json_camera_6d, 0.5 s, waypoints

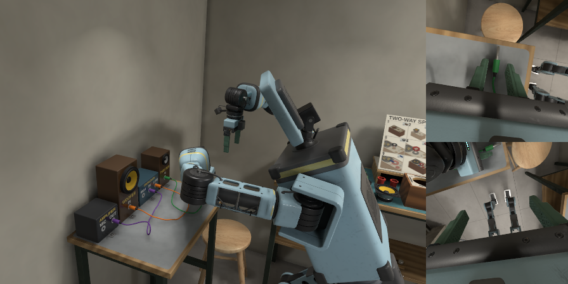R 80 13 1300, -6 93 36, 42 -30 86, 110. L -37 193 1410, 14 67 73, 91 20 -36, 32. Camera 742, 6 -93 -36
{"right": {"position": [0.080, 0.013, 1.300], "rotation": [-0.904, -0.203, 0.375, 0.422, -0.299, 0.856], "gripper": 0.110}, "left": {"position": [-0.037, 0.193, 1.410], "rotation": [0.392, -0.714, 0.579, 0.909, 0.205, -0.363], "gripper": 0.032}}

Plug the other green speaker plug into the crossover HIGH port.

{"right": {"position": [0.080, 0.013, 1.300], "rotation": [-0.904, -0.203, 0.375, 0.422, -0.299, 0.856], "gripper": 0.110}, "left": {"position": [-0.038, 0.234, 1.421], "rotation": [0.341, -0.724, 0.600, 0.933, 0.183, -0.310], "gripper": 0.032}}
